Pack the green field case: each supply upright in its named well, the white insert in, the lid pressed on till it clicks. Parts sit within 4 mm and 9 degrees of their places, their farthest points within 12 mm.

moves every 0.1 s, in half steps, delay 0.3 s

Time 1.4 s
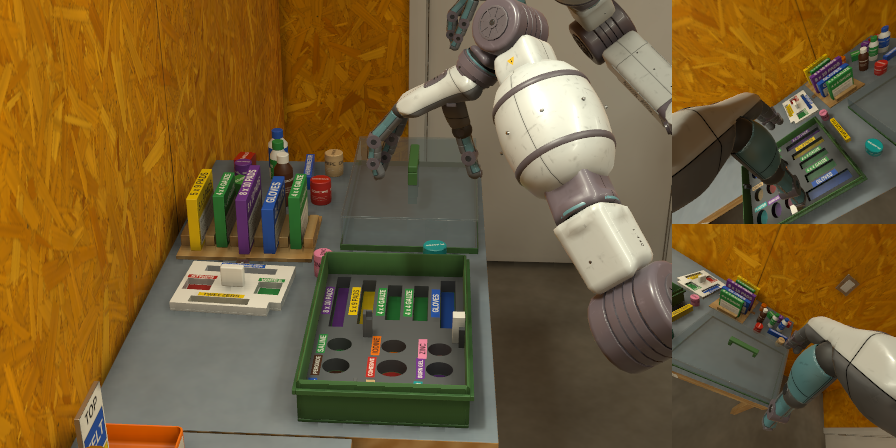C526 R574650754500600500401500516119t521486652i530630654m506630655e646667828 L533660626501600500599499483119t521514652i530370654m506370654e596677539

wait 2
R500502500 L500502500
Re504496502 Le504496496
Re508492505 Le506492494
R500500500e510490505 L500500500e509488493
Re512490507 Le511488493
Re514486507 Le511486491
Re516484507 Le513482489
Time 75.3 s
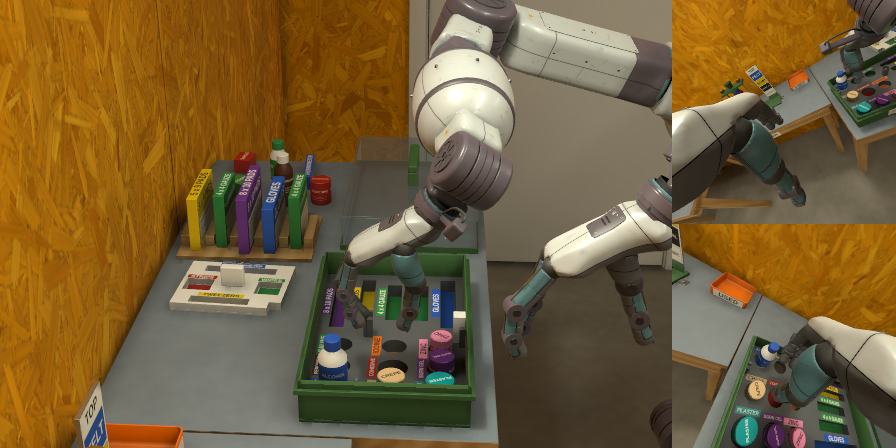C526 R513691571500600500404500528042t521527653i530589654m506589655e555619678 L566660503501600501600499504119t521514652i530370654m506370654e686656461

R457488599500506500500e508500583
R457494601500506500500e510504583
R457494601502506500500e513502575
R457496601502506500500e517502577
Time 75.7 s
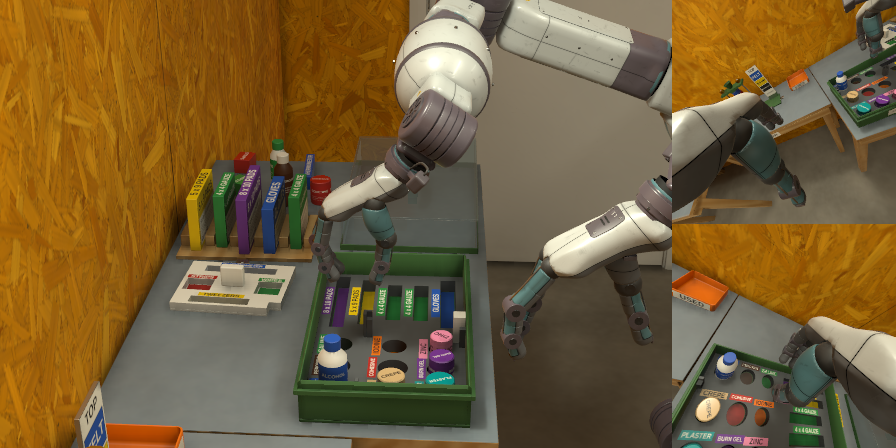C526 R504685592501600499405501532042t521527653i530589654m506589655e556617696 L565660504501600501600499504119t521514652i530370654m506370654e686656461

R457496599500506500500e517504571
R457494601500506500500e519506571
R457496601500506500500e519510567
R457496601500506500500e522506564 L500500500
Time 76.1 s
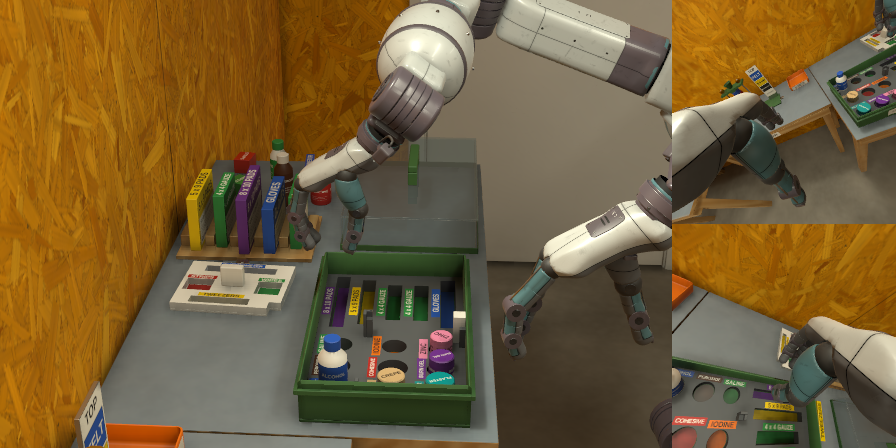C526 R494684614500600500407501536042t521527653i530589654m506589655e559617714 L566660504501600501600499504119t521514652i530370654m506370654e686656461

R457498601502506500500e522508560
R457496601502506500500e522510558
R459498599500506500500e522512556
R457498599500506502500e524510554
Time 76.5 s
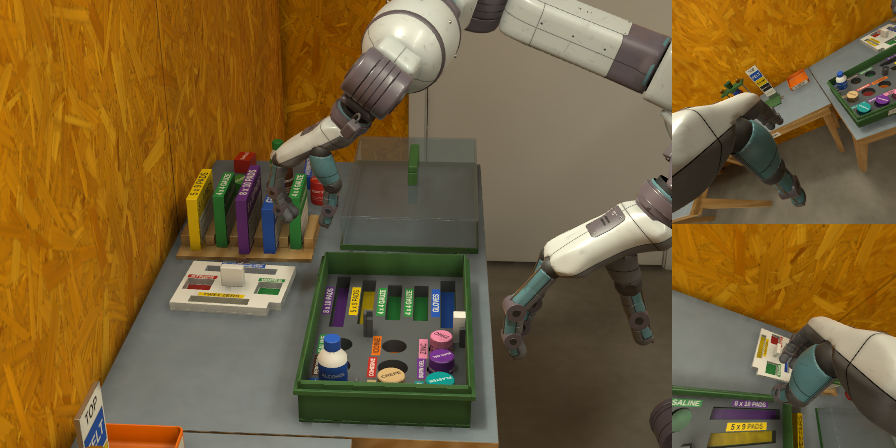C526 R485683636501600499409501541042t521527653i530589654m506589655e563619729 L566660504501600501600499504119t521514652i530370654m506370654e686656461

R457500601500506502500e523510548
R457500601500506500500
R457500601500506500500
R457502601502506502500e518514535
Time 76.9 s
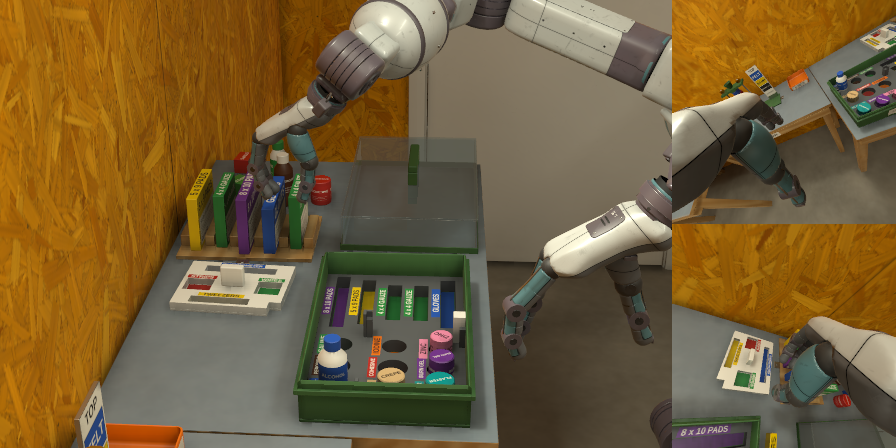C526 R476682657501600500410501544042t521527653i530589654m506589655e568621740 L566660504501600500600499504119t521514652i530370654m506370654e686656461

R457502601502506502500e518508531
R457502599500506500500e516508527
R457502601500506500500
R457504601500506502500
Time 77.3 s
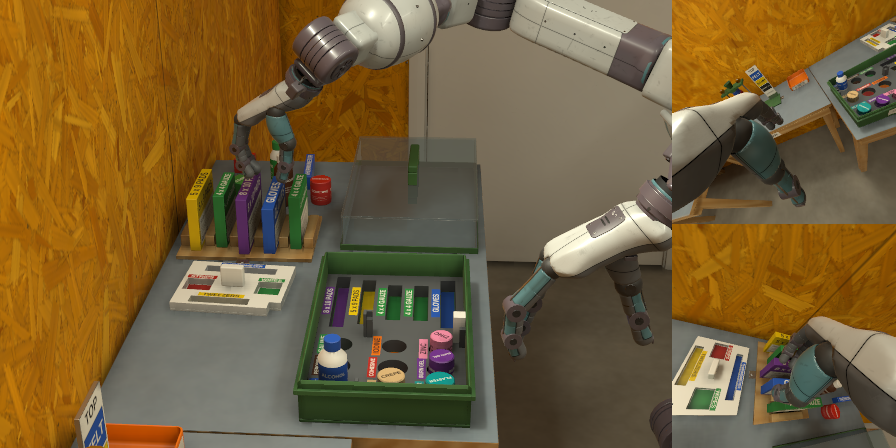C526 R466682680501600500412501548042t521527653i530589654m506589655e572625749 L566660504501600500600499504119t521514652i530370654m506370654e686656461

R457504601500506502500e509514519
R457508599502506502500e505512512
R459516599502506502500e501516510
R459532595500506502500e501524510
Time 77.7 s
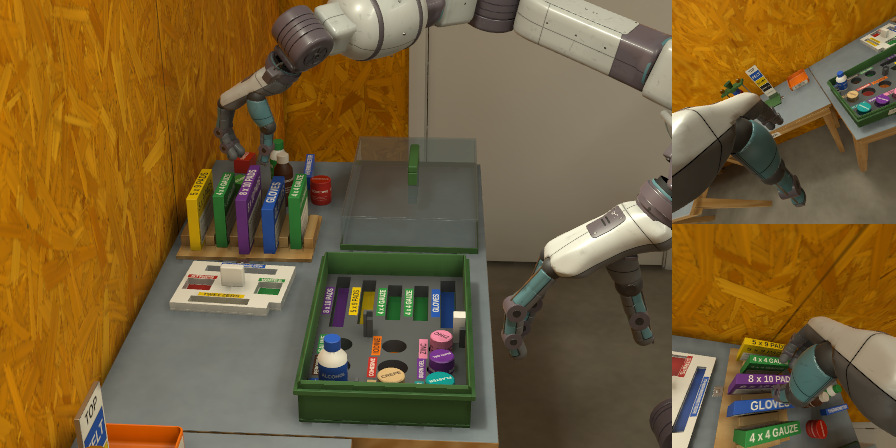C526 R457683701501600499415501552042t521527653i530589654m506589655e575628755 L566660503501600500600499504119t521514652i530370654m506370654e686656461

R462546590500506502500e497532508
R469558570e494530504
R479564549502502502500
R488562527
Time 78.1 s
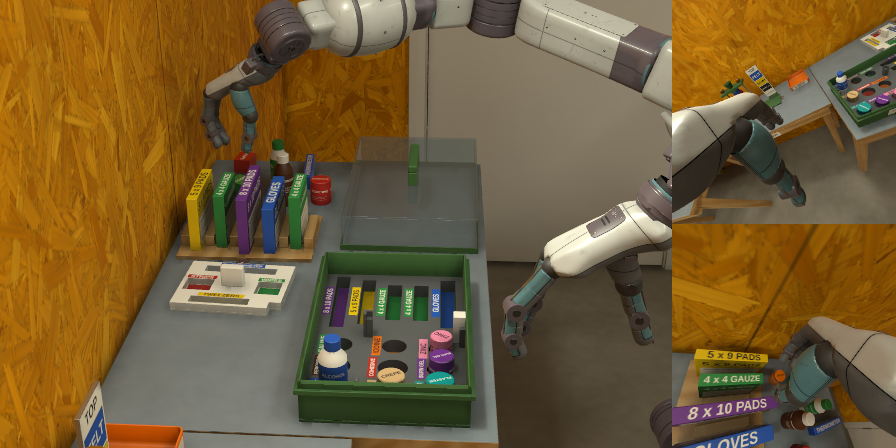C526 R447686722501600499417501556042t521527653i530589654m506589655e576631757 L566660503501600500600499504119t521514652i530370654m506370654e686656461

R495550512
R498536504
R500524502500502500500
R500514500
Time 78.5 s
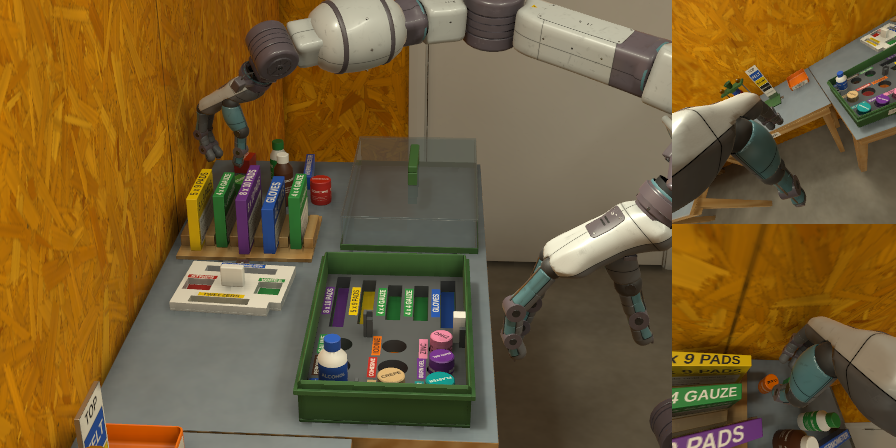C526 R442699734500600500418500557042t521527653i530589654m506589655e574638758 L565660504501600500600499504119t521514652i530370654m506370654e686656461

R500508498
hold
hold
hold
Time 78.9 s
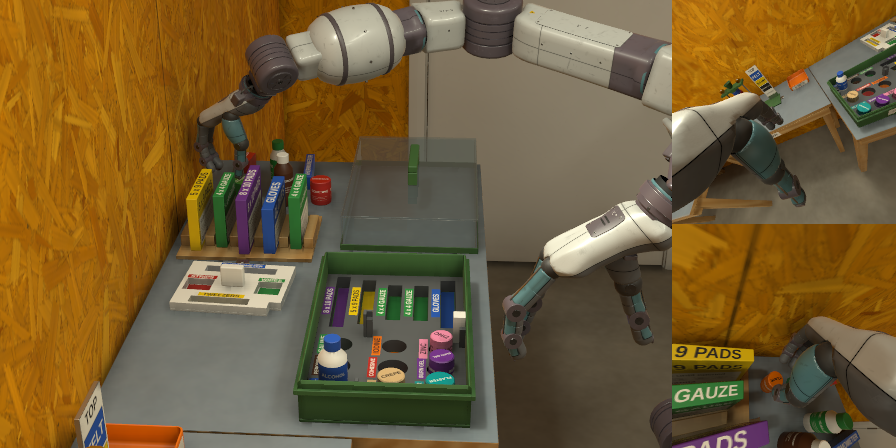C526 R442705735500600500419500558042t521527653i530589654m506589655e574641758 L566660504501600500600499504119t521514652i530370654m506370654e686656461

R498514498
R498528498502498502500
R498538498e496512500
R500538500t500502500i500499500m500498500e494508498
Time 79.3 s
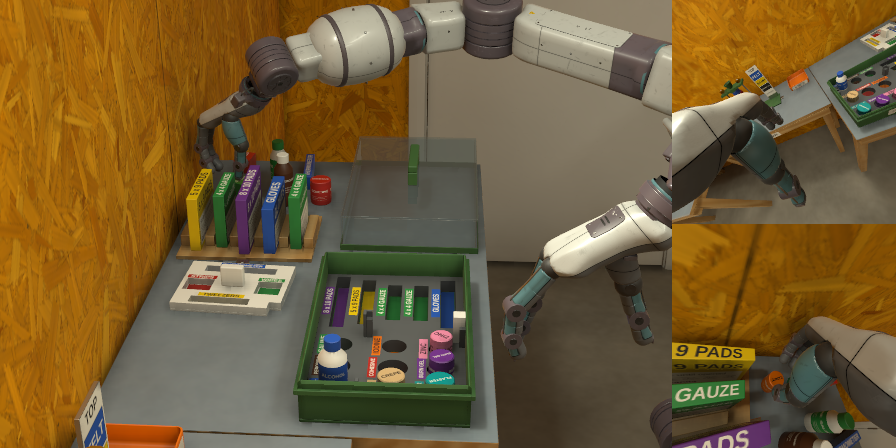C526 R442705735500600500419500558042t521527653i530589654m506589655e574641758 L566660504501600500600499504119t521514652i530370654m506370654e686656461

R500530500t500505500i500496500m500494500
R500520500t500505500
R500510500t500505500i500496500m500494500
Rt500504500i500496500m500494500
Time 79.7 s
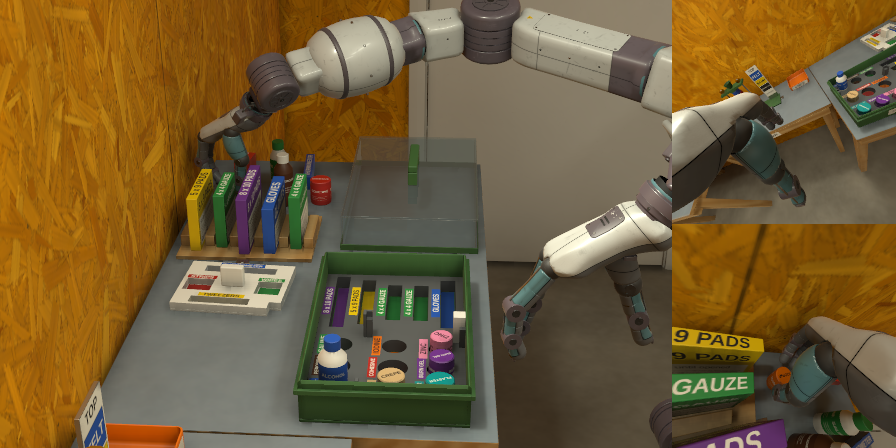C526 R442713734499600501418499557040t521527653i530588654m506589655e573644758 L565660504501600500600499504119t521514652i530370654m506370654e685656461

Rt500504500i500496500m500494500
Rt500499500i500496500m500499499
Ri500496500
Ri500496500
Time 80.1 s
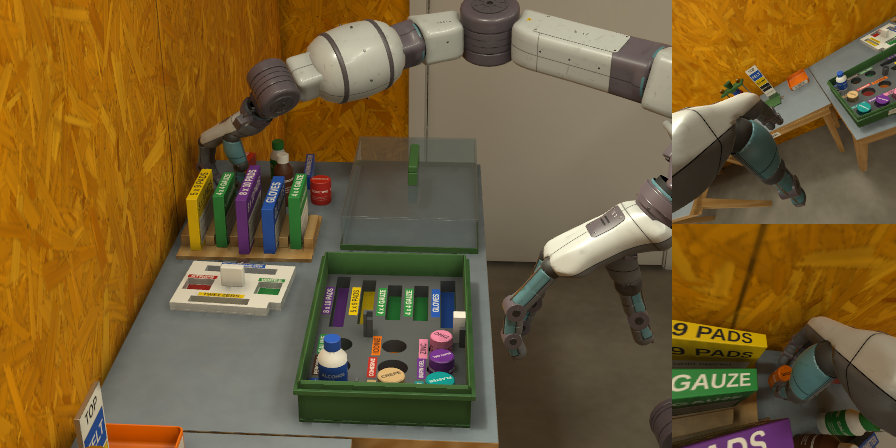C526 R442715734499600500418499557030t522532654i530583654m506582655e573645758 L566660504501600500600499504119t521514652i530370654m506370654e685656461

Rt500502500i500501500
Rt500507499i500499500m500498500
R500496500t500510498i499497499
R500492500t500507498m500497499
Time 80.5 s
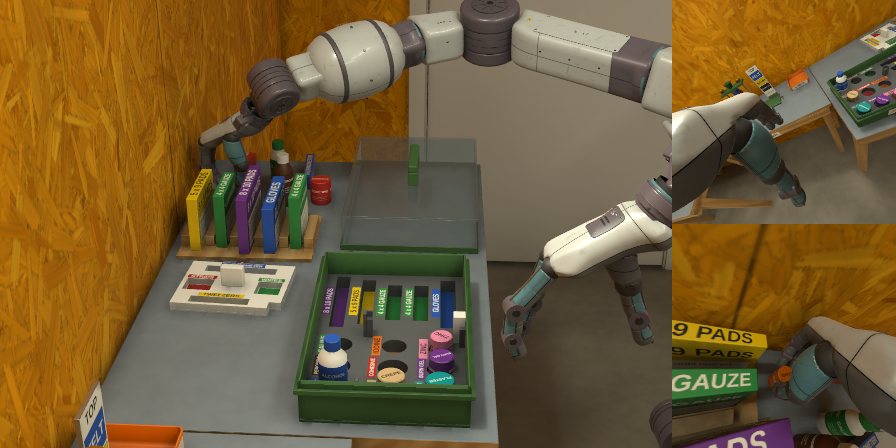C526 R442715734499600500418499557029t522530654i530579655m506582654e573645758 L566660504501600500600499504119t521514652i530370654m506370654e685656461

R500482500t500507499m500496499
R500474500t501507498i500495498
R500476500
R500482500
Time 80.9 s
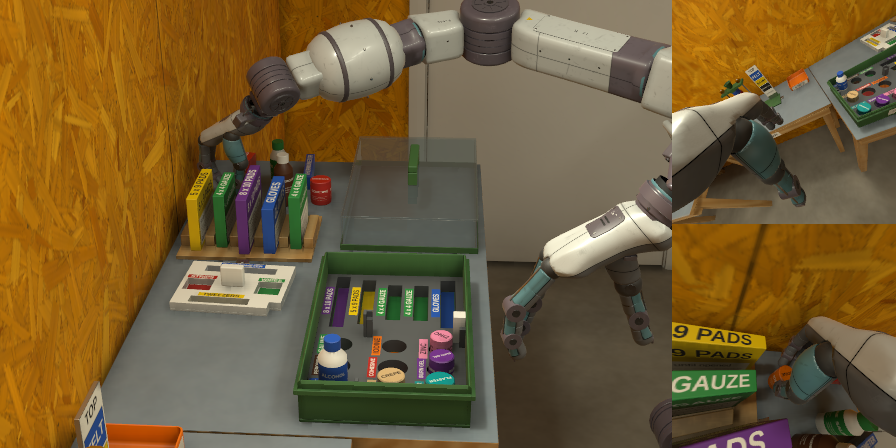C526 R442714734499600500418499557027t521533653i530580655m506582655e573644758 L565660504501600500600499504119t521514652i530370654m506370654e685656461

Rt500508498i500496499
hold
hold
R500490500
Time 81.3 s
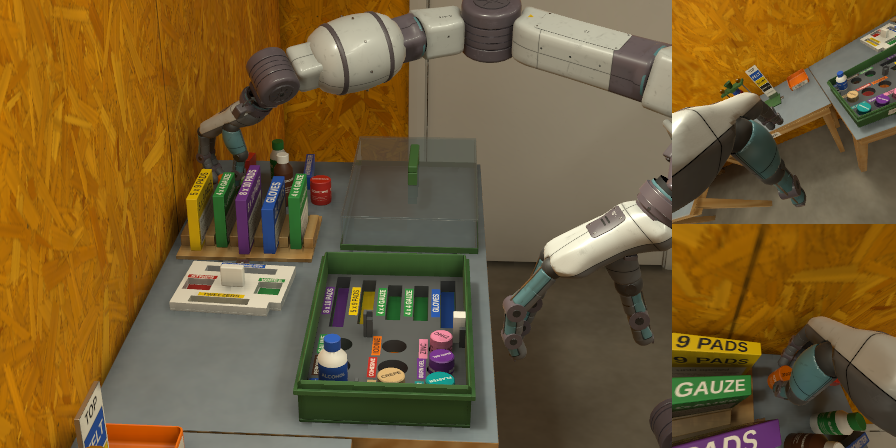C526 R442709734499600500418499557027t522533653i530580654m506581655e574643758 L566660503501600500600499504119t521514652i530370654m506370654e685656461

R500476500
R500454500
R502438500e502472498
R504416494e506460496
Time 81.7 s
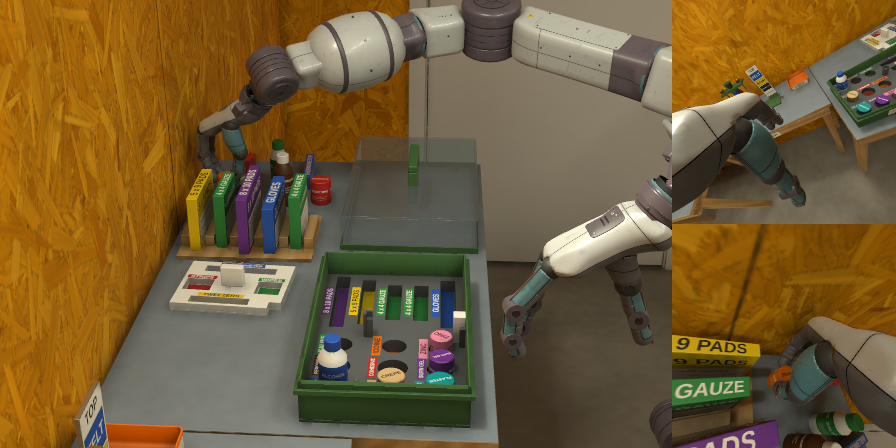C526 R442709734499600500418499557027t521533653i530580654m506581655e574643758 L565660504501600500600499504119t521514652i530370654m506370654e685656461

R509402483500498500500e504454494
R521408459500494498500e508456497
R532424438500492498500
R541448421500490500500i500495499m500496498
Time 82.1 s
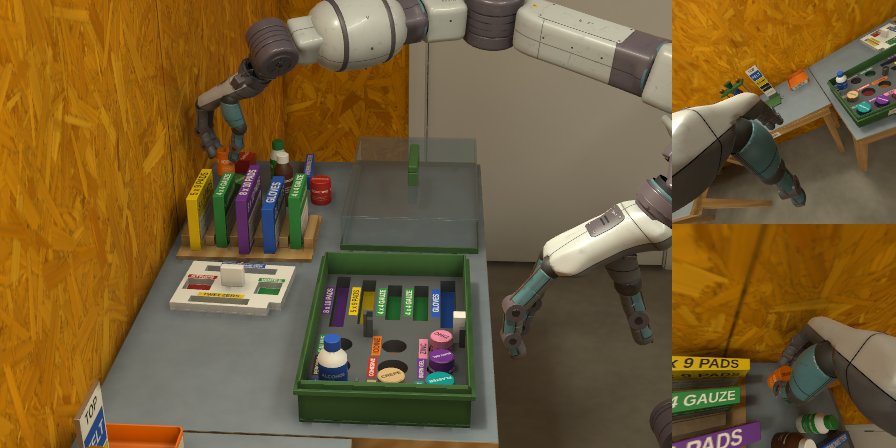C526 R442693734499600500418499557027t521533653i530580654m506581655e575637758 L565660504501600500600499504119t521514652i530370654m506370654e686655461

R548470411500488500500t501510498m500495498e514476507
R551486405500486498500t501511498i500494499e506480500
R551494403500486498500e506486500
R551502403500486498500e502492498
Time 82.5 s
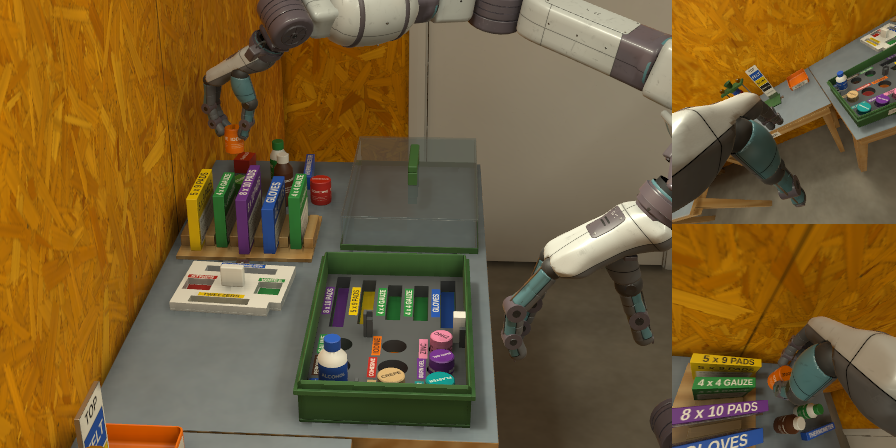C526 R450679720499600501414499552027t521533653i530580654m505581654e577629758 L566660503501600501600499504119t521514652i530370654m506370654e686656461

R551506405500486498500e500492496
R553506403498486498500e495490490
R553506403498486498500e493492487
R551508403500486498500e489494483
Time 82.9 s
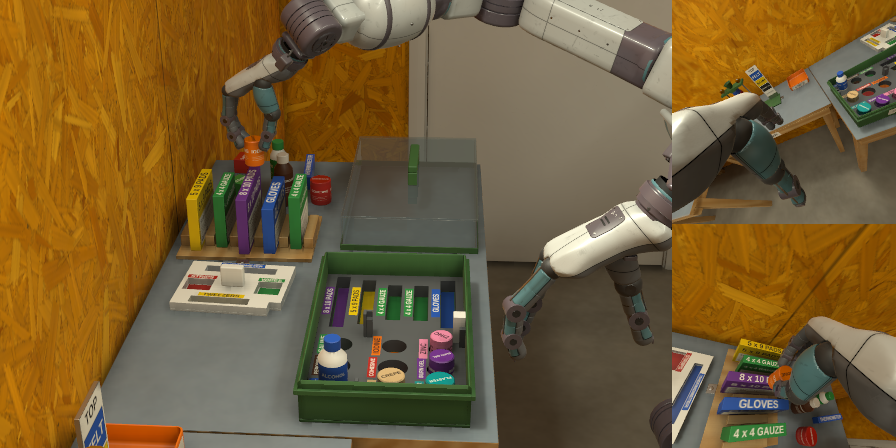C526 R461678699499600502410498543026t522533653i530579654m505581654e579626759 L566660503501600500600499504119t521514652i530370654m506370654e685656461

R551508403500486498500e487490479
R551510403498486498500e486492477
R551510405498486498500e482492471
R551512403500486498500e480494469
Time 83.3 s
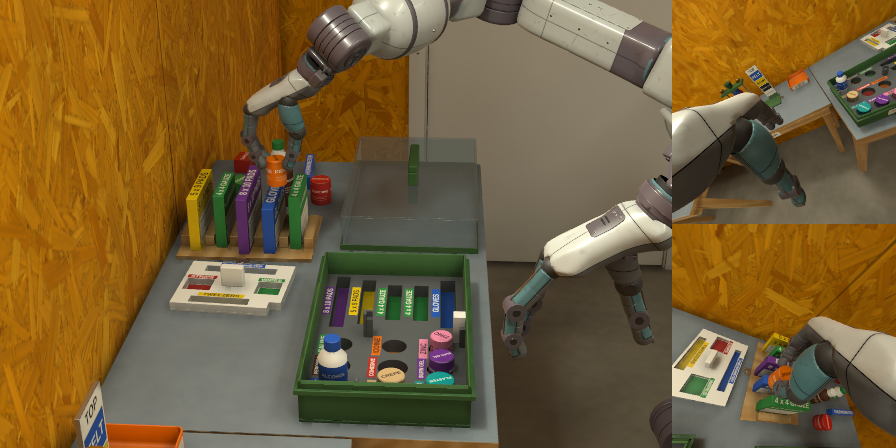C526 R472679679499600502406498533026t522533653i530579654m505581654e577624756 L566660504501600500600499504119t521514652i530370654m506370654e685656461

R551510403500488498500e480492467
R553512403500488498500e478492462
R551512405500486498500e478494462
R551512405500486500500e477492456
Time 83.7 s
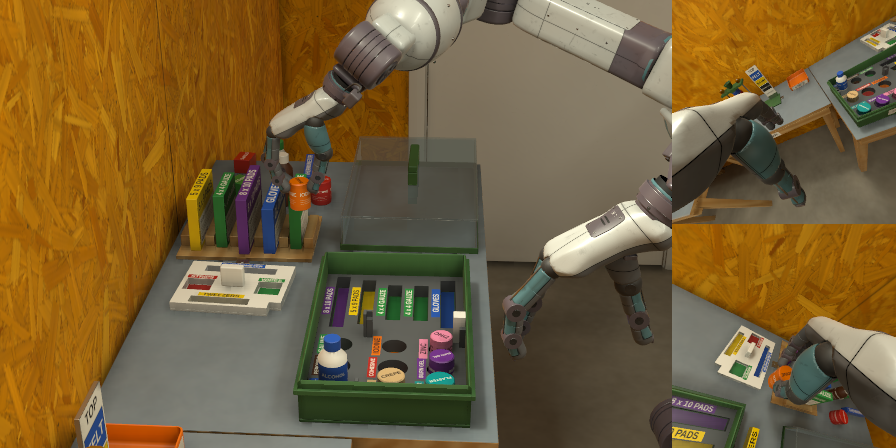C526 R483681658499600502403499523026t522533653i530579654m505581654e574622750 L566660504501600500600499504119t521514652i530370654m506370654e685656461

R551514405498486500500e477494454
R551514405498486498500e475494448
R551516405500486498500e474498444
R551516405500486500500e474496438
